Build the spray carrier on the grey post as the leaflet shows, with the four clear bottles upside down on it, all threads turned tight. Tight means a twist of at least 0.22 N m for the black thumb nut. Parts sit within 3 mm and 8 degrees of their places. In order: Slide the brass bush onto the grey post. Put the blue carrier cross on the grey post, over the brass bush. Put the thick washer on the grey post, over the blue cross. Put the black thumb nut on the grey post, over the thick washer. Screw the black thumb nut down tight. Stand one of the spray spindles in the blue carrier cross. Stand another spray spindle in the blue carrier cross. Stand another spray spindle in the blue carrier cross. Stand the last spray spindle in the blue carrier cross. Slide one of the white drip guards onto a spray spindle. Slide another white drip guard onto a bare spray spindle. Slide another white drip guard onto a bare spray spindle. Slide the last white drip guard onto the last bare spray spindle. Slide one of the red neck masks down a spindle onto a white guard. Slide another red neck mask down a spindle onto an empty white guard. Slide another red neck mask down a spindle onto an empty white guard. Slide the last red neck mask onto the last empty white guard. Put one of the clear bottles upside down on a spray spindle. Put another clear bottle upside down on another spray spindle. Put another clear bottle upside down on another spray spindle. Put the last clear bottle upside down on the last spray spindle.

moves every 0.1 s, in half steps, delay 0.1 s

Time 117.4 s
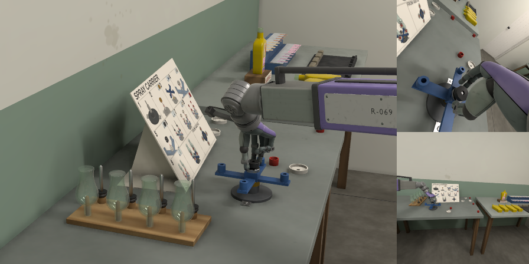C520 R535662636501600499545500589038t515520622i524574623m506573623r491531579l482532571e540607594

R501496498502408501500t500504500i500497500m500495500
R503498500500440503500i500497500m500495500
Rt500503500i500497500m500501500
Rt500500501i500497500
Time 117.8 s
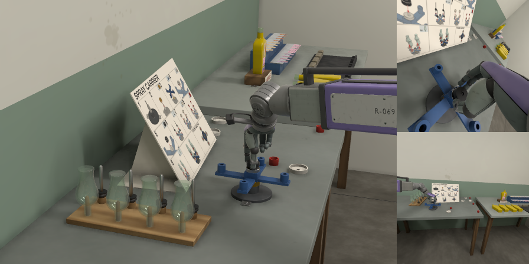C520 R535662636501600500493500600030t515524622i524570623m506568623r491531579l482532571e555606590

R500498500502500501500t500499500i500497500
R500498500i500497500
Ri500497500
Ri500497500m500499500
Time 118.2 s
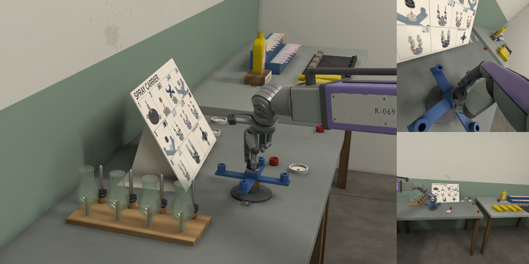C520 R535661636501600500492500600031t515523622i524567623m506571623r491531579l482532571e556606590

Ri500497500
R501500498500506500500i500496500
R501500498500524500500t500501500i500499500
R501500498500544500500t501513497i499495499m500494498r500500497l501500498
R502498501500558500500t502521494i498491498m500489497r500499496l501499496
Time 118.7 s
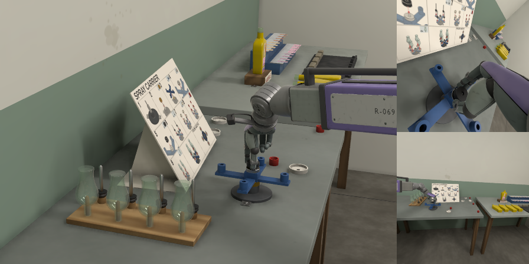C520 R535662636500600500497500600029t515523622i524565623m506570623r491531579l482532571e555607589

R502498501500560500500i498491497m500489496l502499496
R504498501500560500500t504522493i498490497m499487496r500499496l502499496
R506498499500562500500t508525490i498489496m499485494r500499496l502500496
R508498499498562499500t506527489i498488496m498482493r500499496l501499496
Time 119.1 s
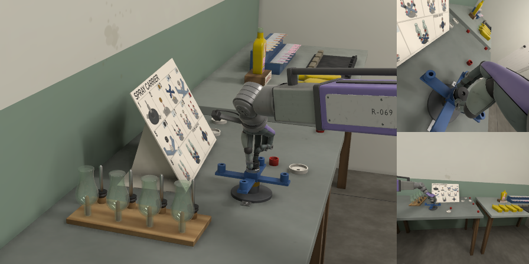C520 R534662636500600500534500594024t513527621i524562622m507570623r492530575l483531566e545607591

R510498497498556499500t505528488i497487496m499480492r500499496l501499496
R511498495498538499500t506530485i496486495m498478490r500499496l500499496
Rt508531485r500499496
Rr500499496l500500498
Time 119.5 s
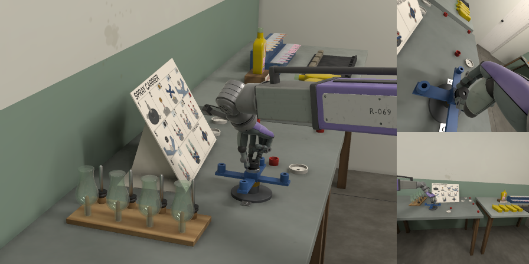C520 R534662637500600500564500577021t512530621i524561622m507570623r492529571l484530561e537607595

Rr500499496l500501498
Rt509530486m500480492
R511498495498500499500t504515495i499493498m500490497r500500499
R511498495498498499500t499500500i500499500m500501500r500501502l500500501
R509498494498496499500t500499500i500501500
